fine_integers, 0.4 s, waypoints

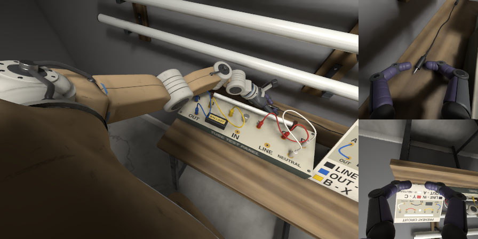R 343 -350 816, 58 27 -77, -42 91 0, 25, tips 0 -21 130, 0 21 131. L 667 89 764, 59 -59 -55, -70 -71 0, 26, tips 0 22 130, 0 -21 131. Base. Head 46 53. Camera 84 52 1253, 42 44 -80, 72 -69 0
34301,-34991,81559,-5257,23949,1952,2494,0,-2103,12985,0,2051,13080,66699,8916,76351,22947,-9426,12408,2633,0,2177,12987,0,-2117,13060,0,0,0,8056,9236

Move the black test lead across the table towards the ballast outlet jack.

34281,-34982,81563,-5260,23953,1948,2509,0,-2099,12985,0,2082,13073,66846,8329,76257,22951,-9425,12412,2023,0,1678,12980,0,-1603,13042,21,0,-2,8048,9238
